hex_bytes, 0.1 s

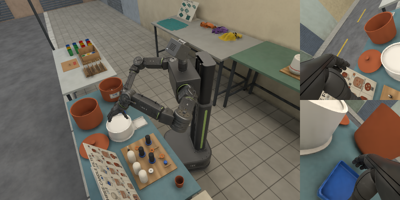R -396 1110 1123, 0 100 0, -92 0 -40, 81, tips 13 -19 98, 18 98 99, 3 99 100, -11 99 97, -24 96 80. L -272 765 722, 0 100 0, 100 0 -5, 81, tips 13 10 103, 18 -89 104, 3 -90 105, -11 -90 102, -24 -88 86. Base. Camera 1858, -7 66 75, 99 11 0

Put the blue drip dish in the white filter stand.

8037FE811800800800000800800800800800800800800800800800800800800800800800800800800800000800800800800800800800800800800800800800800800800800800
